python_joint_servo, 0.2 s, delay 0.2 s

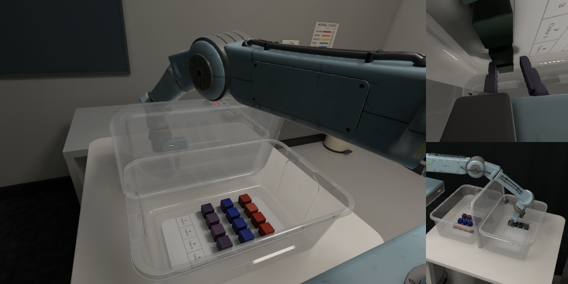R joints -19 84 -8 42 -11 88 -15, 658 199 30, -34 1 -94, -1 -100 -1, 36. Torso joints 595. Base. Camera 100 298 441, 79 -37 -49, -39 -92 6
arm.servo_j([-0.332, 1.471, -0.134, 0.732, -0.195, 1.532, -0.256])
arm.gripper.move(0.036)
torso.move(0.595)
base.move(0.000, 0.000, 0.000)

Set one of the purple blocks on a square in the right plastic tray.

arm.servo_j([-0.339, 1.388, -0.136, 0.807, -0.202, 1.543, -0.263])
